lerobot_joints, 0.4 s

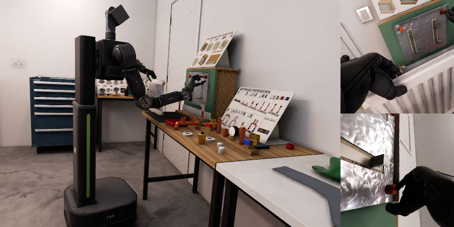R joints 19 0 4 86 -16 30 -46, 644 -235 1080, 80 -47 37, 15 75 64, 20, tips 13 16 105, 12 60 104, 5 37 62, -8 34 56, -18 34 49. L joints 44 76 -44 130 65 -43 49, 469 197 1043, 13 -45 -89, -95 20 -24, 18, tips 13 -24 105, 18 -55 105, 4 -54 105, -11 -52 102, -23 -53 92. Torso joints 735. Base. Camera -427 -1475 1078, 54 83 -16, 84 -54 7
{"right_j1.pos": 18.8, "right_j2.pos": 0.2, "right_j3.pos": 4.1, "right_j4.pos": 85.8, "right_j5.pos": -16.4, "right_j6.pos": 29.5, "right_j7.pos": -46.4, "right_grip.pos": 25, "right_thumb_x.pos": 12.5, "right_thumb_y.pos": 16.0, "right_thumb_z.pos": 104.7, "right_index_x.pos": 12.0, "right_index_y.pos": 60.0, "right_index_z.pos": 104.3, "right_middle_x.pos": 5.1, "right_middle_y.pos": 36.7, "right_middle_z.pos": 61.9, "right_ring_x.pos": -8.4, "right_ring_y.pos": 33.7, "right_ring_z.pos": 55.5, "right_little_x.pos": -18.3, "right_little_y.pos": 33.5, "right_little_z.pos": 49.2, "left_j1.pos": 43.6, "left_j2.pos": 75.8, "left_j3.pos": -44.4, "left_j4.pos": 129.8, "left_j5.pos": 65.0, "left_j6.pos": -43.1, "left_j7.pos": 49.3, "left_grip.pos": 22, "left_thumb_x.pos": 13.2, "left_thumb_y.pos": -24.0, "left_thumb_z.pos": 104.6, "left_index_x.pos": 18.0, "left_index_y.pos": -54.8, "left_index_z.pos": 105.2, "left_middle_x.pos": 3.6, "left_middle_y.pos": -53.6, "left_middle_z.pos": 104.9, "left_ring_x.pos": -11.2, "left_ring_y.pos": -52.1, "left_ring_z.pos": 102.3, "left_little_x.pos": -23.2, "left_little_y.pos": -52.6, "left_little_z.pos": 92.0, "t1.pos": 735.2, "forward.pos": 0.0, "left.pos": 0.0, "turn_left.pos": 0.0}

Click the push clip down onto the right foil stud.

{"right_j1.pos": 18.0, "right_j2.pos": 0.0, "right_j3.pos": 4.4, "right_j4.pos": 87.4, "right_j5.pos": -16.4, "right_j6.pos": 27.7, "right_j7.pos": -46.4, "right_grip.pos": 27, "right_thumb_x.pos": 12.4, "right_thumb_y.pos": 15.8, "right_thumb_z.pos": 104.7, "right_index_x.pos": 13.9, "right_index_y.pos": 64.8, "right_index_z.pos": 106.5, "right_middle_x.pos": 5.0, "right_middle_y.pos": 36.9, "right_middle_z.pos": 62.2, "right_ring_x.pos": -8.4, "right_ring_y.pos": 33.7, "right_ring_z.pos": 55.6, "right_little_x.pos": -18.0, "right_little_y.pos": 33.5, "right_little_z.pos": 49.0, "left_j1.pos": 44.0, "left_j2.pos": 75.4, "left_j3.pos": -44.3, "left_j4.pos": 129.7, "left_j5.pos": 65.0, "left_j6.pos": -43.6, "left_j7.pos": 49.3, "left_grip.pos": 3, "left_thumb_x.pos": 17.2, "left_thumb_y.pos": -45.1, "left_thumb_z.pos": 97.6, "left_index_x.pos": 17.6, "left_index_y.pos": -44.8, "left_index_z.pos": 102.0, "left_middle_x.pos": 3.8, "left_middle_y.pos": -49.4, "left_middle_z.pos": 103.1, "left_ring_x.pos": -10.9, "left_ring_y.pos": -49.3, "left_ring_z.pos": 101.4, "left_little_x.pos": -22.7, "left_little_y.pos": -51.5, "left_little_z.pos": 91.7, "t1.pos": 735.8, "forward.pos": 0.1, "left.pos": 0.0, "turn_left.pos": 0.0}
